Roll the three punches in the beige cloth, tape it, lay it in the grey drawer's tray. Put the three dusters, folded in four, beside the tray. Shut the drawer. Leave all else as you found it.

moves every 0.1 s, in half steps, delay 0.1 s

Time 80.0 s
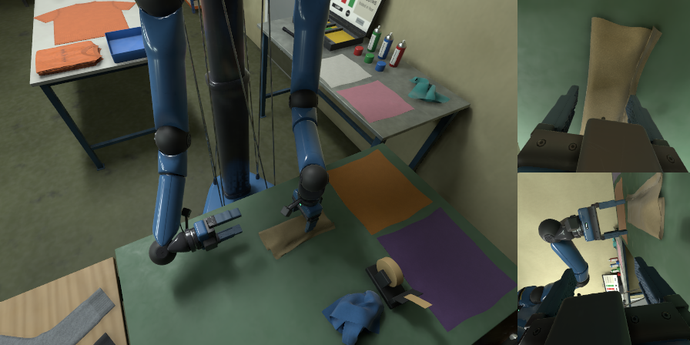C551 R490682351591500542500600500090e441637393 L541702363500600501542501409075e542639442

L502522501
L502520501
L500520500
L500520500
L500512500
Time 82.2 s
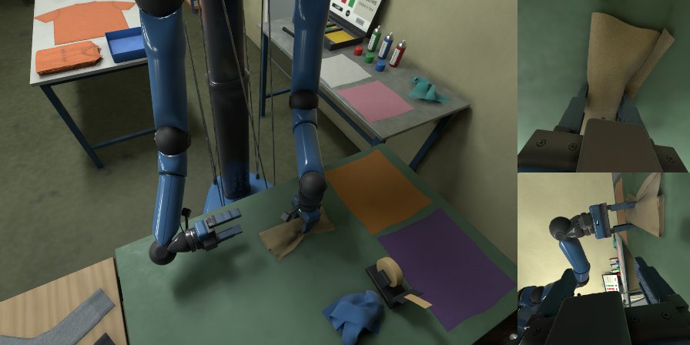C551 R490682351591500542500600500090e441637393 L541710363500600500542500409049e542639442

hold
L500500500500500500491
hold
L499500502500500500491
hold
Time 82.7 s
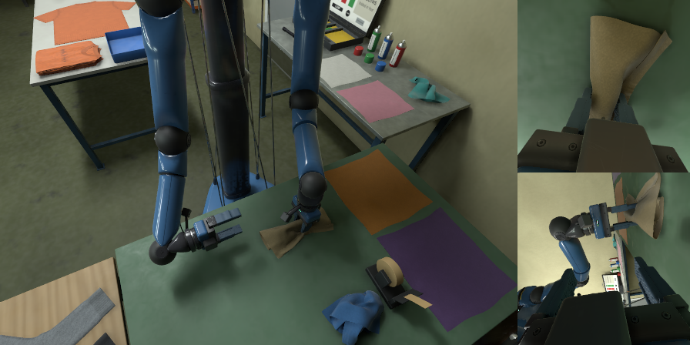C551 R490682351591500542500600500090e441637393 L541710362500600499542499409036e542639442

hold
hold
hold
hold
hold
hold
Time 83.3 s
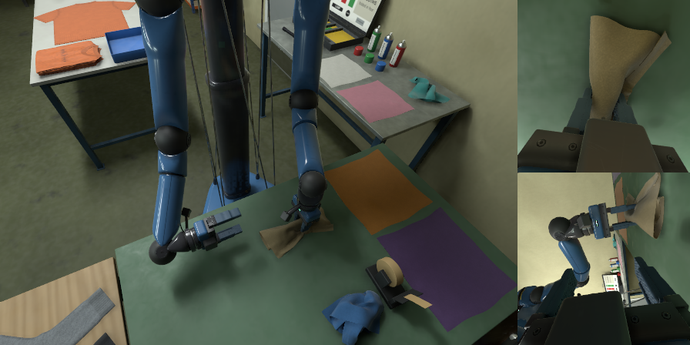C551 R490682352591500542500600500090e441637393 L541709362500600499542499409035e542639442

L502498501
L502490501
L500480500
L501470498500500500492
L499468502500500500491
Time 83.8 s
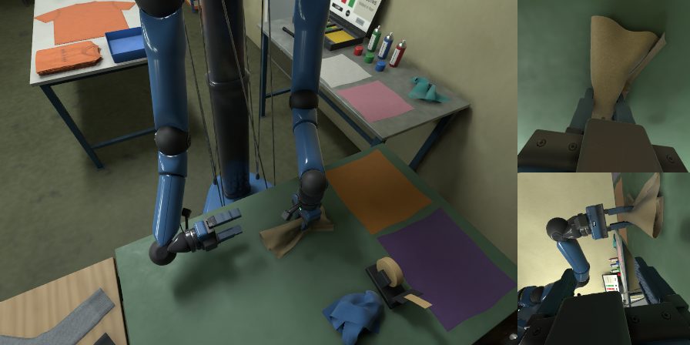C551 R490682351591500542500600500090e441637393 L541706362500600499542500409028e542639442

L499472502
L499478502
L500484500500500500493
hold
L500498500
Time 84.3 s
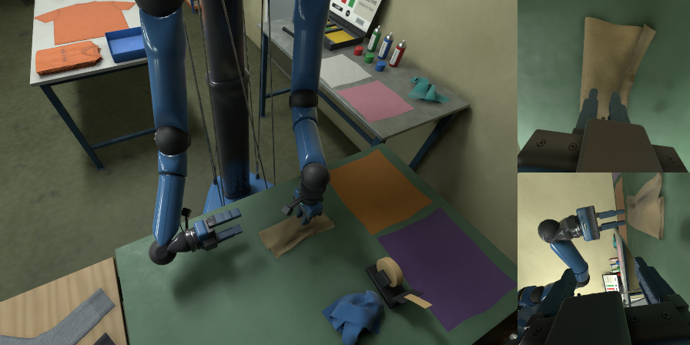C551 R490682351591500542500600500090e441637393 L541700362500600499542499409020e542639443

hold
hold
R502500501495498503500 L506500502
R506502500488496505495 L513500504
R510506501480494508500 L523498506
R515510501473492512491 L533498509500500500503
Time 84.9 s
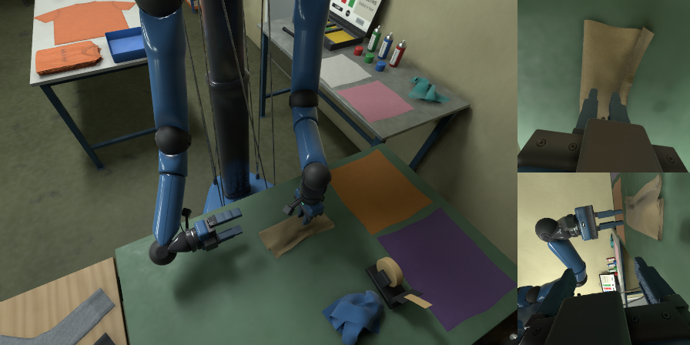C551 R490682351590504543498600495090e441637394 L543700363500600499542499409020e542639443

R516510501468492513500 L539498511
R517508499468490515496 L539498511
R515508499468490515500 L537498508
R513508498468490513496 L537498508
R515510499468490513500 L537498510
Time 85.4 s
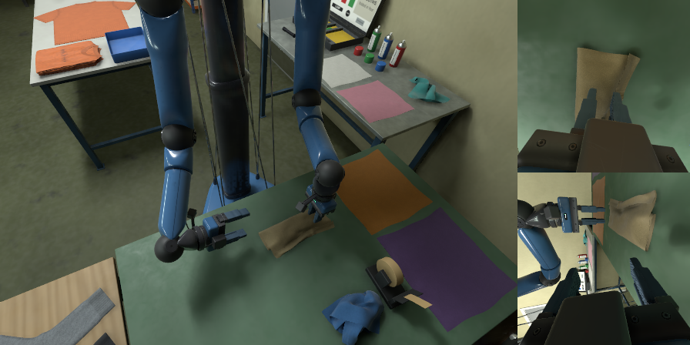C551 R494684351584528546487593467077e444639399 L552700365500600499542499409023e545640445

R516510497468492513495 L537498510500500500503
R516510497468492513500 L537498510
R513508498468490513496 L537498510
R514508496468490515500 L537498510
R514508496470492515496 L537498510
